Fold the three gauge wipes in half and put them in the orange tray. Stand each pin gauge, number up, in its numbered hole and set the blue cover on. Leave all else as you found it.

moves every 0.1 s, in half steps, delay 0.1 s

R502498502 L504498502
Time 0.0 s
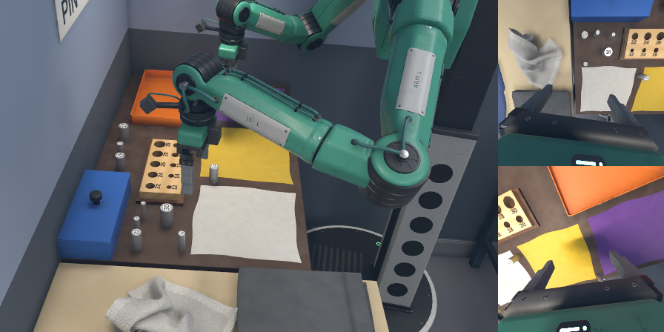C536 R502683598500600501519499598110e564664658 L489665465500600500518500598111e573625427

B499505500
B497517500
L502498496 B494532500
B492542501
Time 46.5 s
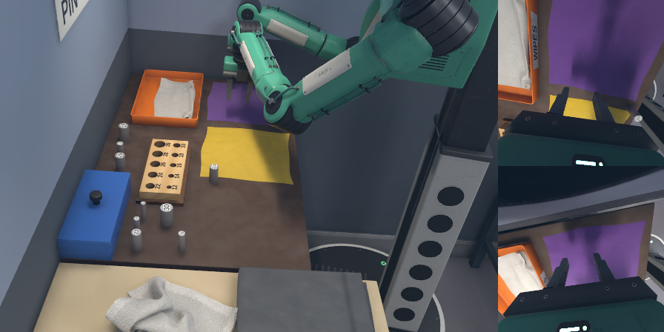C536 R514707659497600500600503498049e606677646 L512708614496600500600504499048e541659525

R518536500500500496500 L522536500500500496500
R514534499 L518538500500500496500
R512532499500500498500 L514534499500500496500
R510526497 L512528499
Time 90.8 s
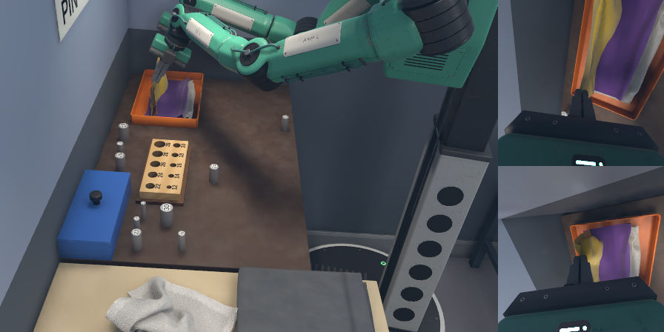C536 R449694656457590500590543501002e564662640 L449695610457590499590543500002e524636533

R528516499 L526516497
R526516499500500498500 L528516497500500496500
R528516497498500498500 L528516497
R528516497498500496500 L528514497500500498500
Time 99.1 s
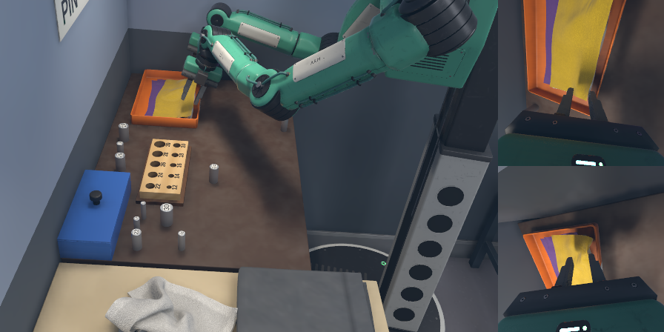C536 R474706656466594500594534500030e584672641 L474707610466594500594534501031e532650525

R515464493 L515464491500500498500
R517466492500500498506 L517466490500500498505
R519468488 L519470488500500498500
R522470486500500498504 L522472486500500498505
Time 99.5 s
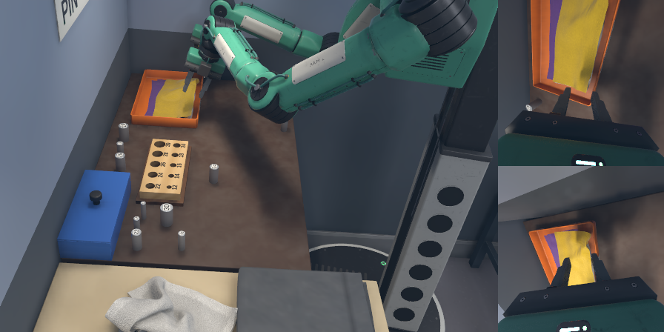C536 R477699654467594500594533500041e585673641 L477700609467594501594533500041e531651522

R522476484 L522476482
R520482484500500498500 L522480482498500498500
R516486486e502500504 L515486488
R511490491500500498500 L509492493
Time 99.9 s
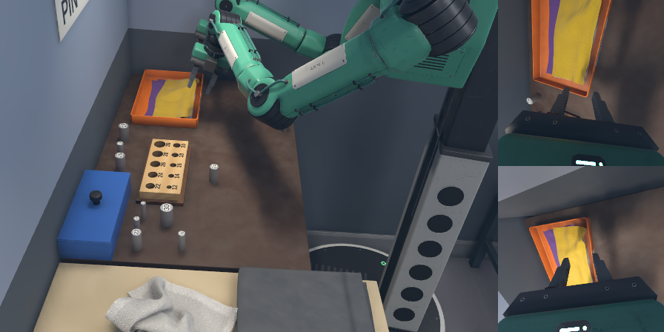C536 R481694651468595500595532500045e587673641 L481695606469595500595531500046e531652519

L505496494
hold
hold
L502498498
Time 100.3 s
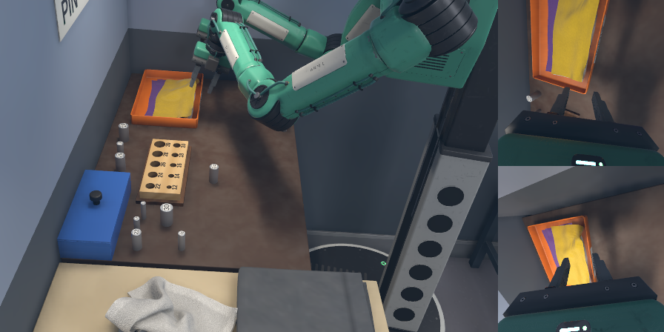C536 R482694651469595500595531500045e587673641 L482695605469595500595531500046e531652519

hold
L502498498502498500500
L502498496
L501498492502494500500
L501498490504490500500
L499498488506486501500
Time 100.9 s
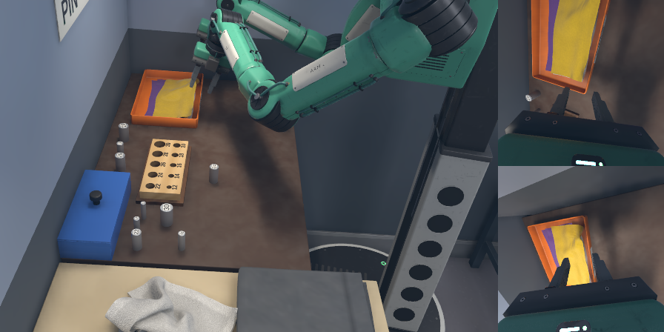C536 R482694651469595500595531500045e587673641 L482695605469595500595531503046e531653518

L497498486506482501500
L496498483508478501500
L492498483510476501500
L488498479510474501500
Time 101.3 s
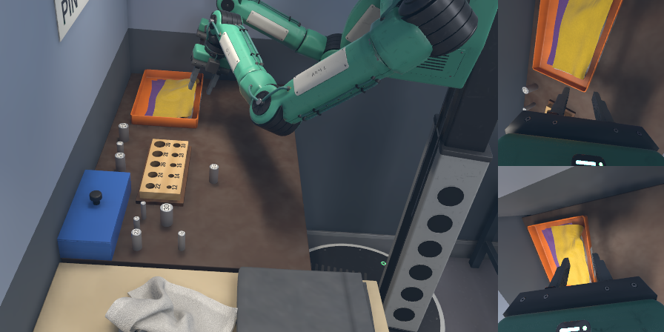C536 R482694651469595500595531500045e587673641 L481695602468595501593531519046e533655516

L482498476510470501500
L480500476512468501500
L476498477512470503500
L474498477510470503500
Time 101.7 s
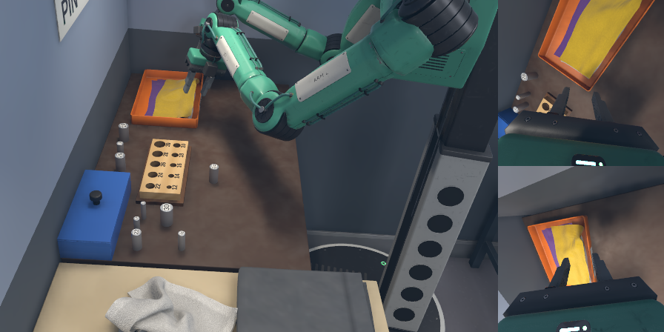C536 R482694651469595500595531500045e587673641 L477695598468595501587529539046e534657514

L472500477510470501500
L468500475512470501500
L466498474512468501500
L464498474512468501500
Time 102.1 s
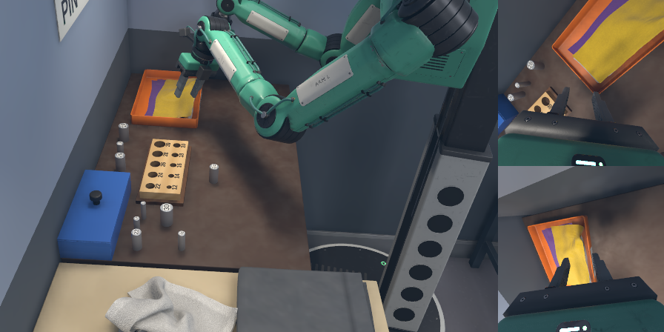C536 R482694651469595500595531500045e587673641 L470695593466594502574526562046e535658513

L462500476512470501500
L462500476510470503500
L460498476510470503500
L458498476512470501500e488490499
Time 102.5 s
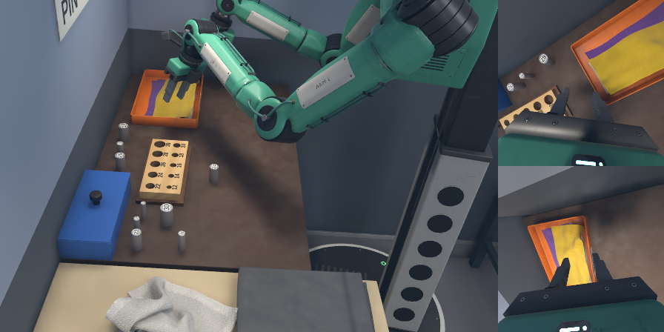C536 R482694651469595500595531500045e587673641 L461696588465594501557521579046e535658513

L457500473512470501500
L457500473512468501500
L457502473512468501500
L456502475512470503500
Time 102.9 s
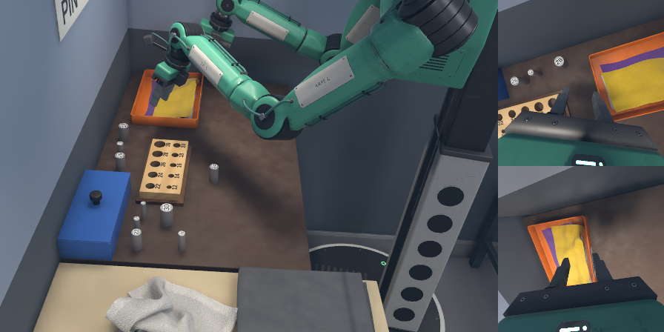C536 R482694651469595500595531500045e587673641 L452696583464593501537513592046e533656513

L454504475510470503500
L452514477510472501500
L450524479510474501500
L452532479510478501500
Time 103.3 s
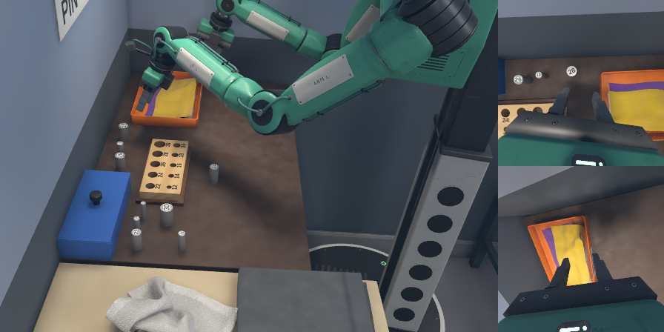C536 R482694651469595500595531500045e587673641 L441699578463593500516506599046e530653516

L458530482508482501500
L467526485506486501500
L473518489506488501500
L483514492504492500500
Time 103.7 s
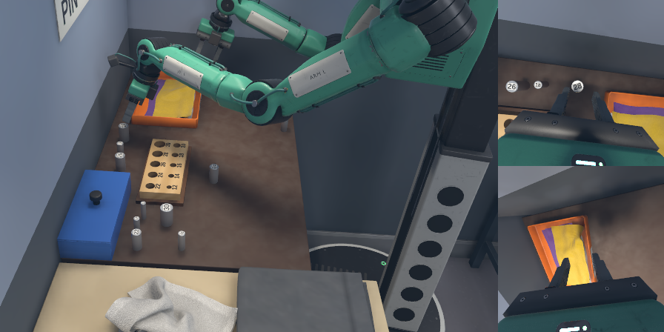C536 R482694651469595500595531500045e587673641 L432705575463593500503501600046e527648518

L490506495502496500500
hold
L502498496
L502498496
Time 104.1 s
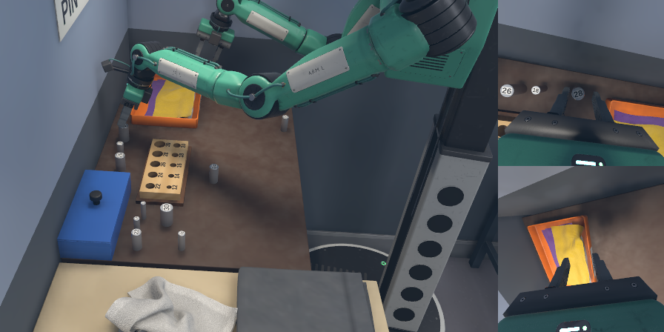C536 R482694651469595500595531500045e587673641 L430707574463593501500499600046e526647519

hold
hold
L502500496
L502504496
L503510494
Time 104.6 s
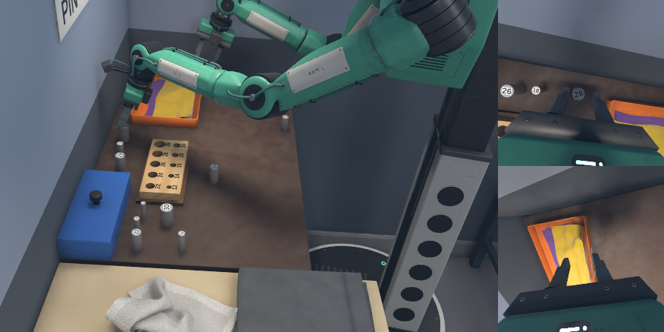C536 R482694651469595500595531500045e587673641 L430708574463593501500500600046e526647519

L501514494500500502500
L501516494
L502516496
L502516498
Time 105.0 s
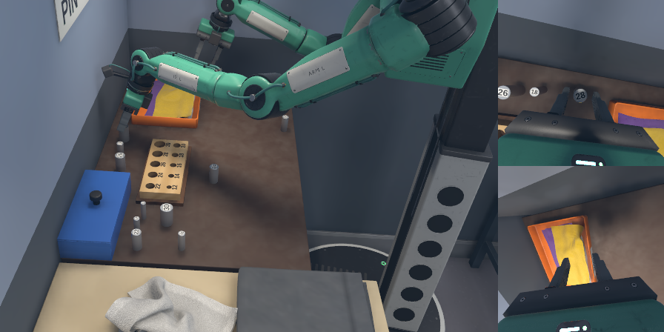C536 R482694651469595500595531500045e587673641 L430712573462593500500500600046e526647520

L502514498
L502510498
L504506498
L504502498
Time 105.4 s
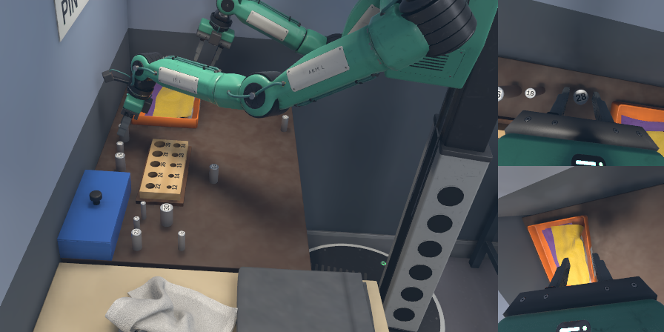C536 R482694651469595500595531500045e587673641 L430714573462593500500500600046e526647520

hold
hold
L502498496500498500472
hold
L502496498500500500500
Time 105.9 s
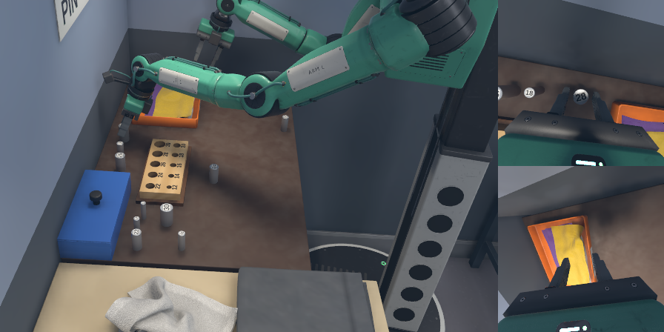C536 R482694651469595500595531500045e587673641 L430715573462593500499500600046e526646521

L502496498
hold
hold
hold
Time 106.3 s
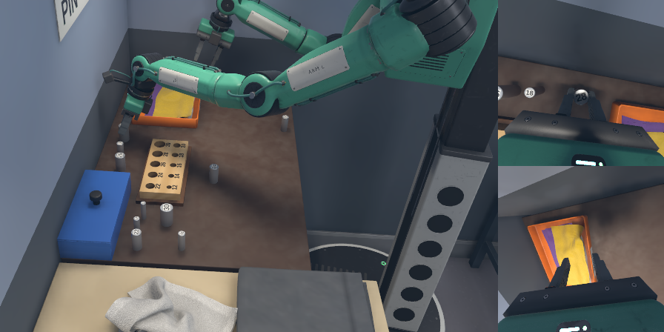C536 R482694651469595500595531500045e587673641 L430715573462593500500500600028e526646521

hold
L502496498
L502492498
L502484498
L502476496
L502470496
L504462496
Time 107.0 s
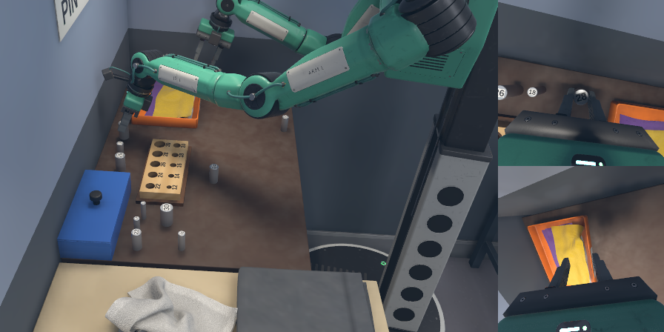C536 R482694651469595500595531500045e587673641 L430711573462593500500500600028e526647520

L509452493
L513450487
L516460482
L520476480
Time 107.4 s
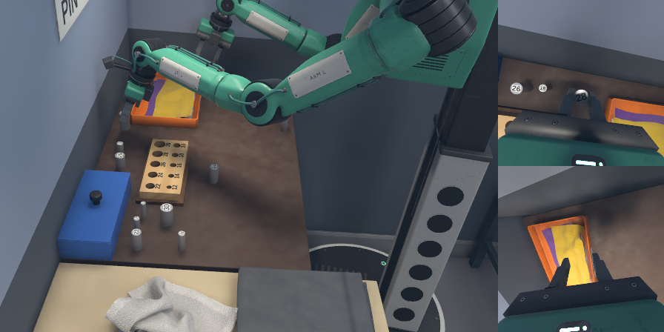C536 R482694651469595500595531500045e587673641 L431703572462593500500500600028e527649517

L527490475
L531494469e516526463
L538496464
L542496460
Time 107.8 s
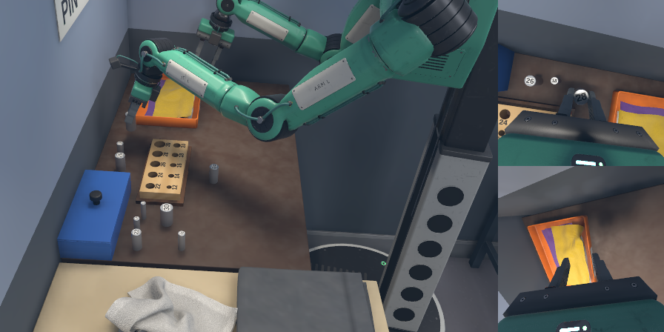C536 R482694651469595500595531500045e587673641 L438701566462593500500500600028e532657508

L545496458
L545496456
R502498498 L545498456
L543498458
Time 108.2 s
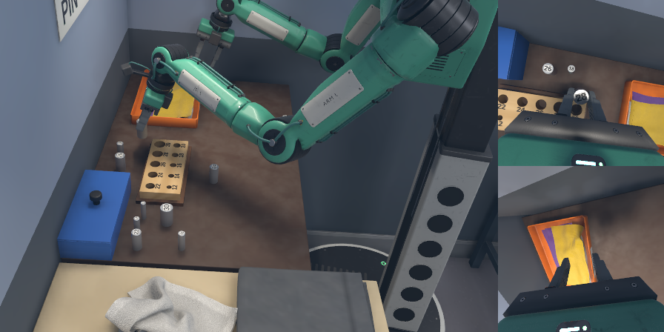C536 R482694651469595500595531500045e587673641 L448701557462593500500500600028e539665498

L540498464
L534498467
L529502475
L520504480
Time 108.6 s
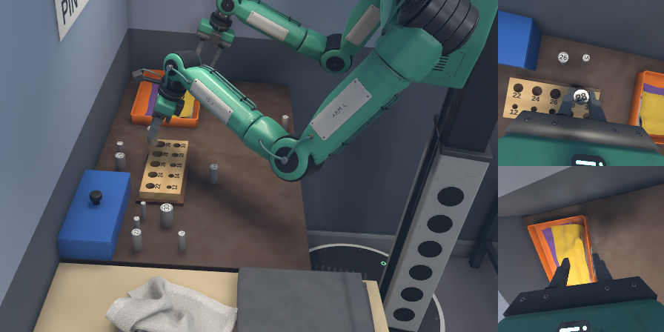C536 R482694651469595500595531500045e587673641 L455701550462593500500500600028e545669491

L515510488
L511514489
L509512493
L505506494
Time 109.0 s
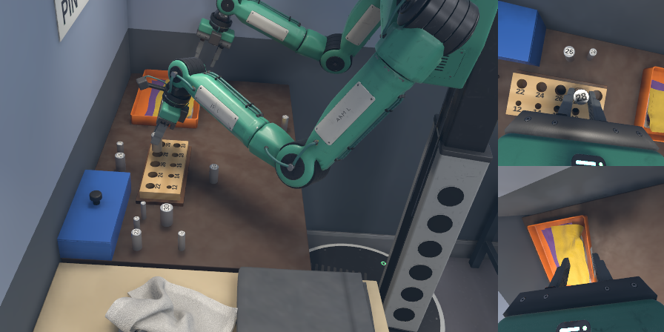C536 R482694651469595500595531500045e587673641 L457704548463593500500500600028e548671489

hold
L502498498
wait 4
L502496500
hold
L502496500
hold
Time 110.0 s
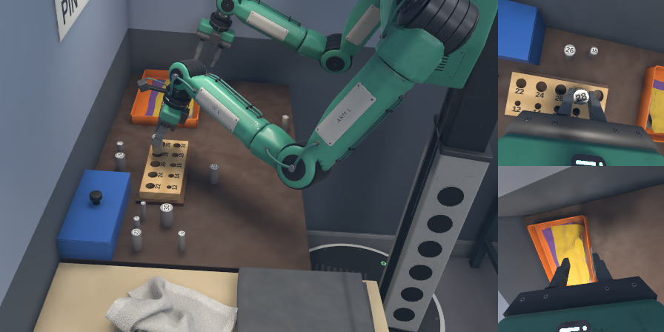C536 R482694651469595500595531500045e587673641 L457705548463593500500500600028e548671489

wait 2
L502500498
L502502500
L502504500
L502504498
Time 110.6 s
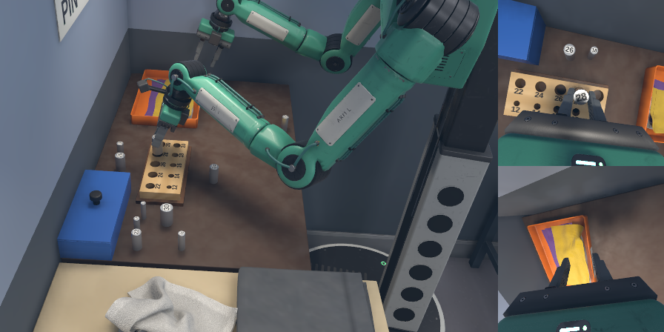C536 R482694651469595500595531500045e587673641 L457706548463593500500500600028e548671489

L502504498
L502504498
L502506498
L502508498
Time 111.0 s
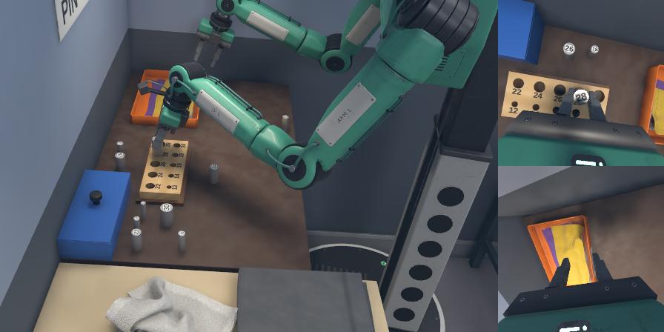C536 R482694651469595500595531500045e587673641 L457707548463593500500500600028e549671489

L502508500
L502508500
L502508498
L502508498
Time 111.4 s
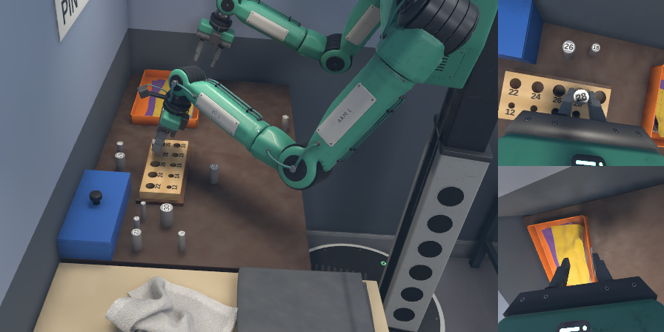C536 R482694651469595500595531500045e587673641 L457710548463593500500500600028e549671490

L502504498
L502502500
L502500500
L502500500
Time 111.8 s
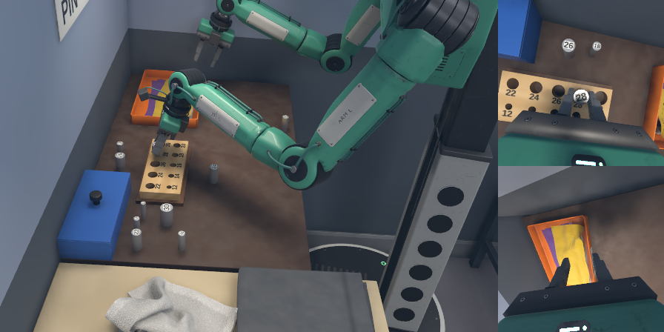C536 R482694651469595500595531500045e587673641 L457711548463593500500500600028e549671490

L502500498
L502500498
L502500498
L502500500
L502502500
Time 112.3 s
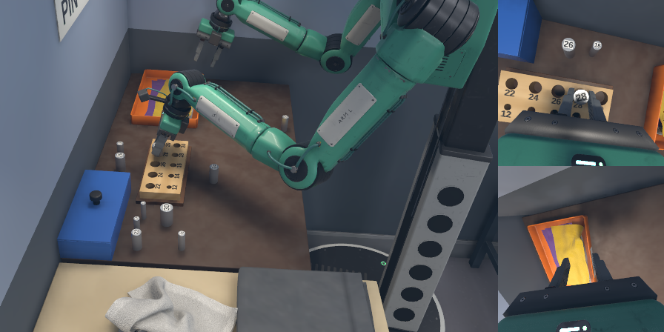C536 R482694651469595500595531500045e587673641 L457712548463593500500500600028e550671490

L502504500
L502498498500500500500
hold
hold
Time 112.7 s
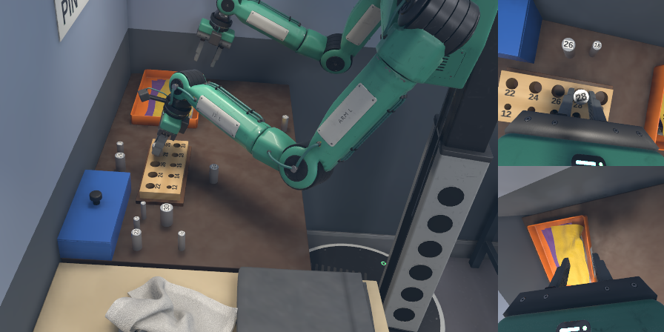C536 R482694651469595500595531500045e587673641 L457712548462593499500501600028e549671490

hold
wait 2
L502498498502500500510
L502498498502500500506
hold
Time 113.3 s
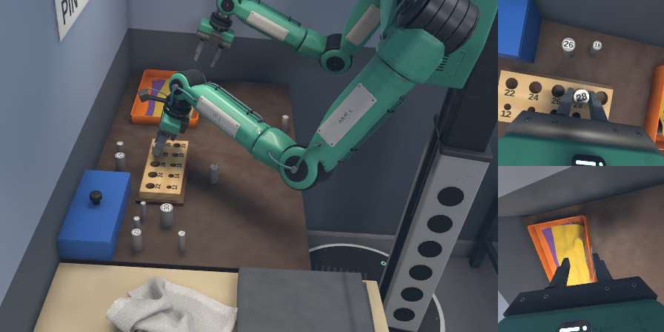C536 R482694651469595500595531500045e587673641 L457712548462593500500500600033e550672489

hold
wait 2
L500490500
L500480500
L500468498498500500500
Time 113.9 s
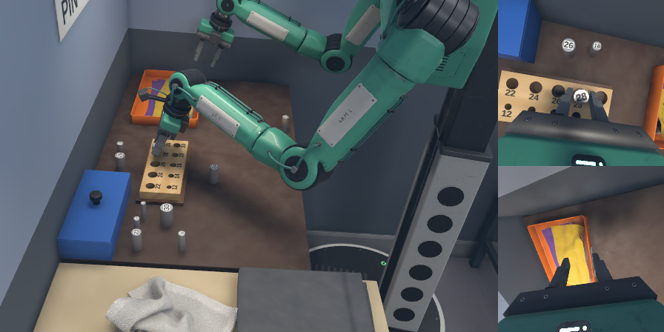C536 R482694651469595500595531500045e587673641 L457711548462593500500500600034e550671490

L496460496498500498503
L479462490
L460472482
L450488475
